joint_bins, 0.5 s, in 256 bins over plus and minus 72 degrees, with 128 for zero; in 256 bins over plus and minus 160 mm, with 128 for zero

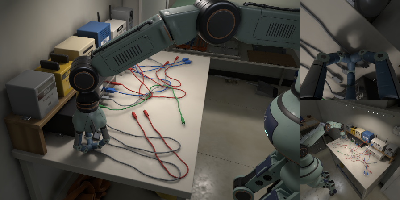R joints -23 70 44 -3 61 17, 621 276 6, 0 0 -100, 99 13 0, 0, tips 0 -3 133, 9 4 131, -3 6 133. Torso joints 307. Base. Camera 324 812 565, 19 -82 -54, -97 -25 4

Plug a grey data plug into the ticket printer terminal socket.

128 122 135 128 127 128 9 128 128 128 128 128 128 128 128 128 128 128 128 128
